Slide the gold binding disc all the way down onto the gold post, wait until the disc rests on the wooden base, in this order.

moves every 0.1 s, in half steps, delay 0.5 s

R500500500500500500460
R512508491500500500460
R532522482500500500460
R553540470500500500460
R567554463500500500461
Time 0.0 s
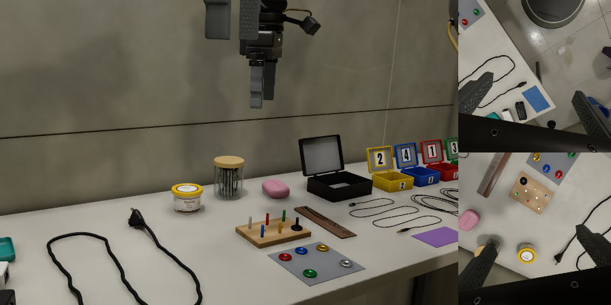C514 R518532463500600500474500403110e578443462 L503503364500600500474500403110e507429299

R573566458
R571572458
R566580460
R560586464
R551590470
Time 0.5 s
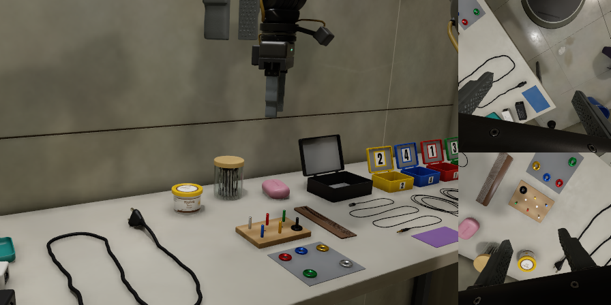C514 R529541457500600500474500403042e585447466 L503503364500600500474500403110e507429299

R543596475
R533598480
R524596485
R513580492
R508562496
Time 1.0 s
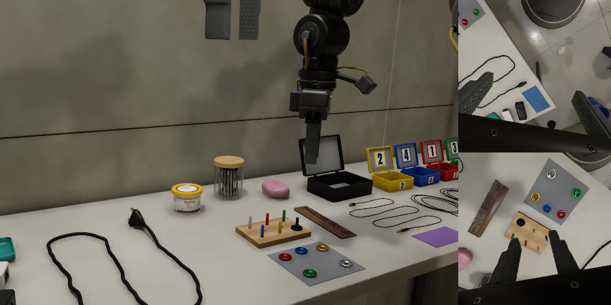C514 R544563448500600500474500403039e589460474 L503503364500600500474500403110e507429299

R503538499
R501516498499500502500
hold
hold
hold
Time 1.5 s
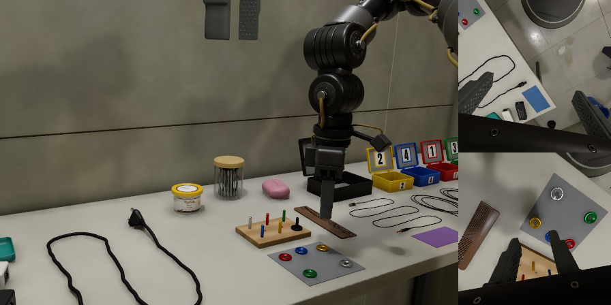C514 R549584445501600500474500403039e582474479 L503503364500600500474500403110e507429299

R498518499
R496534501
R497544501
R498544499
R501538498
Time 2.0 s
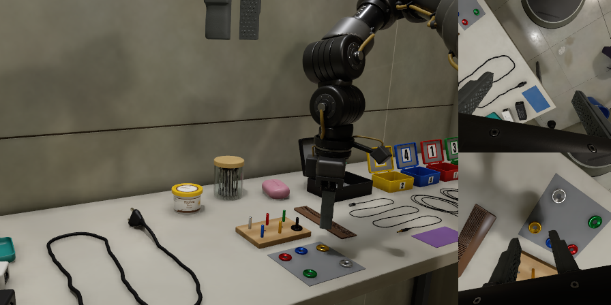C514 R549585445500600500474500403039e582476480 L503503364500600500474500403110e507429299

R500530500
R500520500
R500514500
hold
R498502499
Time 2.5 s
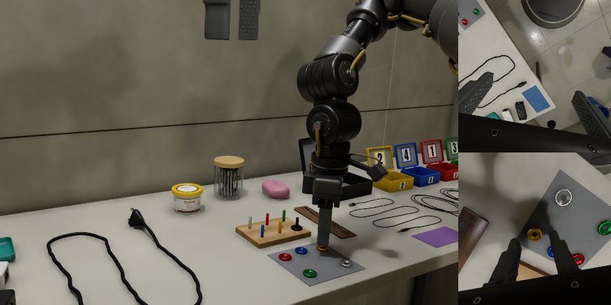C514 R548595445500600500474500403039e576482481 L503503364500600500474500403110e507429299

hold
hold
hold
R501500498500500500493
hold
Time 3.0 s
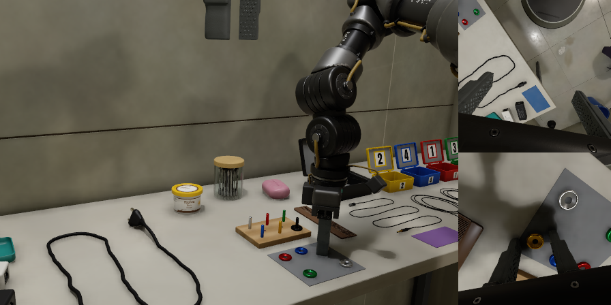C514 R548598445500600500474500403039e574485481 L503503364500600500474500403110e507429299

hold
R500500500500500500493
hold
R500500500500500500493
hold
R500500500500500500493
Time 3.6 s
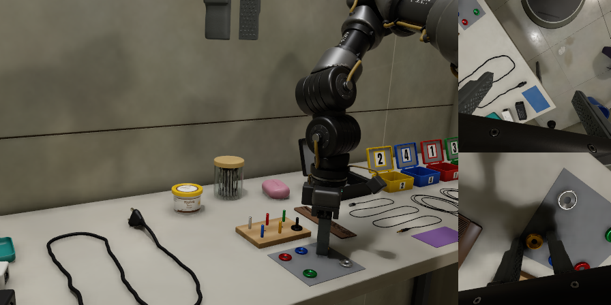C514 R548598445500600500474500403032e574484481 L503503364500600500474500403110e507429299

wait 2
R500482500
R497462503
R487442508
R474432514e520456492
R454432526
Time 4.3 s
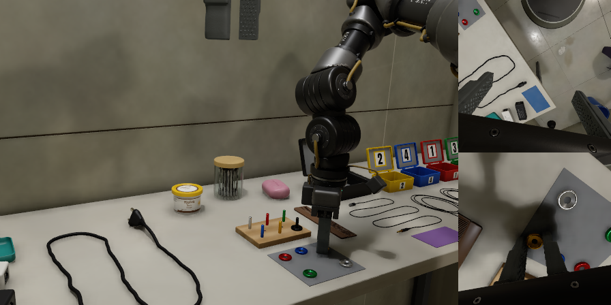C514 R548598445500600500474500403023e574485481 L503503364500600500474500403110e507429299

R441442534
R433460539
R435478538
R449496530
R466508517
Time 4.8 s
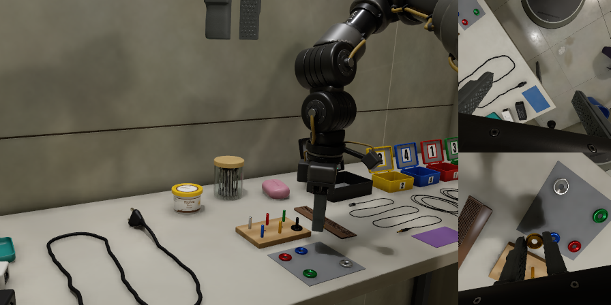C514 R543584448499600500474500403023e579476479 L503503364500600500474500403110e506429299

R484508509
hold
R500500500
hold
hold
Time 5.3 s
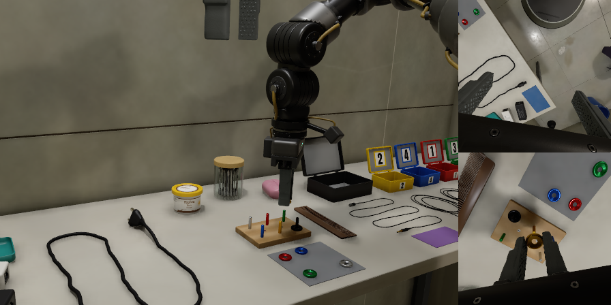C514 R529579456500600500474500403023e572470477 L503503364500600500474500403110e507429299

R503514499
R505530498
R504536499
R502530501
R500524500
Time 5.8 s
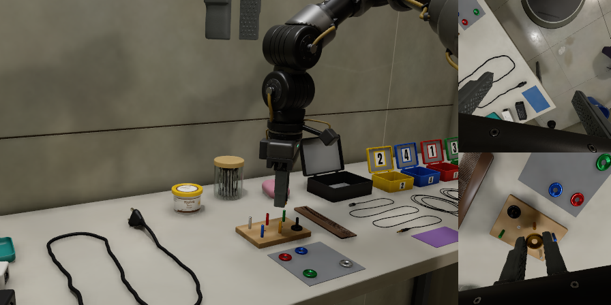C514 R529580457500600500474500403023e571470477 L503503364500600500474500403110e507429299

R501518498
R499516497
R500516500
R500518500
R500520500
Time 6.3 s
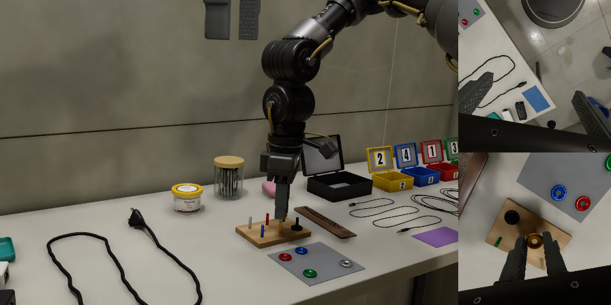C514 R529588457500600500474500403023e569475477 L503503364500600500474500403110e506429299

R500520500
R500518500
R500514500
R500510500
hold
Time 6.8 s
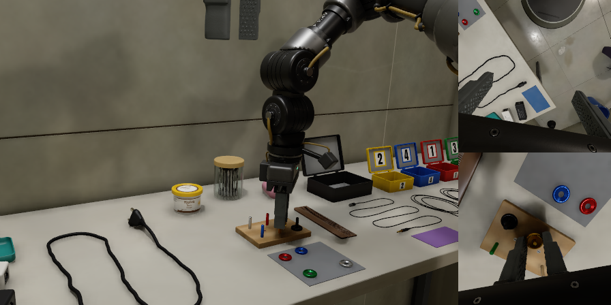C514 R529592457500600500474500403023e566477478 L503503364500600500474500403110e506429299

hold
R501500498500500500514
R501500498500500500511
hold
hold
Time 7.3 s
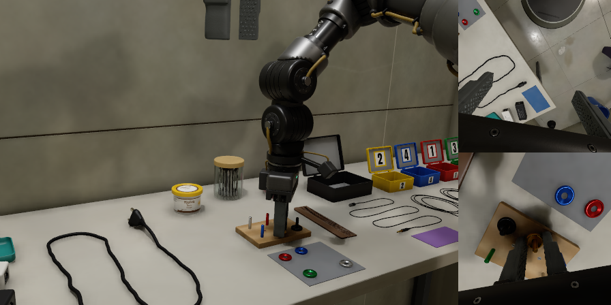C514 R529595457500600500474500403023e565479478 L503503364500600500474500403110e506429299

R500498500
R500486500
R500470500
R500448500
R500434500500500500540
R501424498500500500540
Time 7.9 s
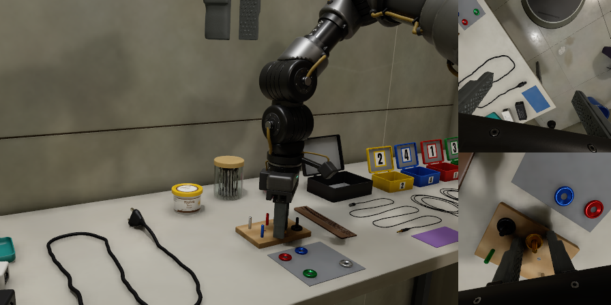C514 R529595457500600500474500403034e565479478 L503503364500600500474500403110e506429299

R501424498500500500540
R500430500501500498540
R500444500501500498540
R500468500501500498540
R500488500500500500527
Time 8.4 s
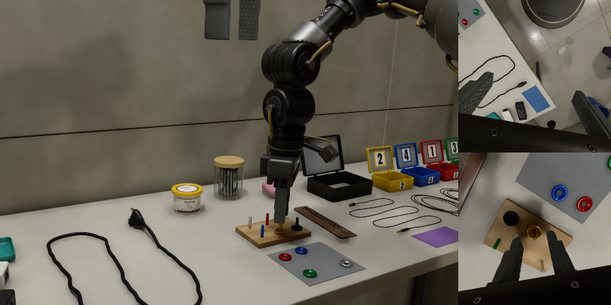C514 R529584457499600500474500403034e571472477 L503503364500600500474500403110e506429299

hold
hold
hold
hold
hold
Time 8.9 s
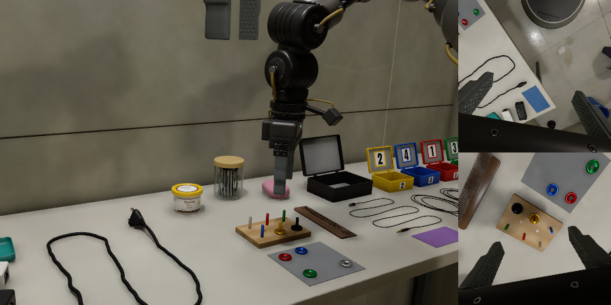C514 R529570457500600500474500403110e576465475 L503503364500600500474500403110e506429299

hold
hold
hold
hold
hold
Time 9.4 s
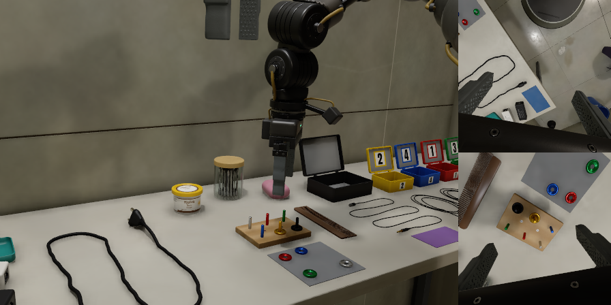C514 R529570457500600500474500403109e576465475 L503503364500600500474500403110e506429299

hold
hold
hold
hold
hold
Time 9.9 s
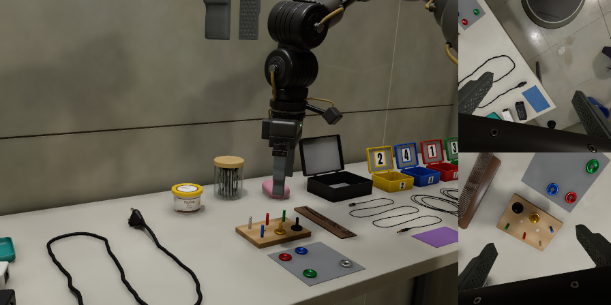C514 R529570457500600500474500403109e576465475 L503503364500600500474500403110e507429299

hold
hold
hold
hold
hold
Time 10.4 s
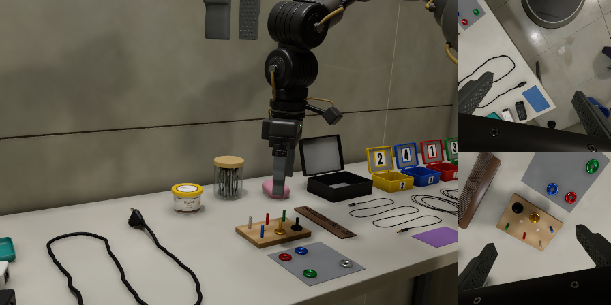C514 R529570457500600500474500403109e576465475 L503503364500600500474500403110e507429299

hold
hold
hold
hold
hold
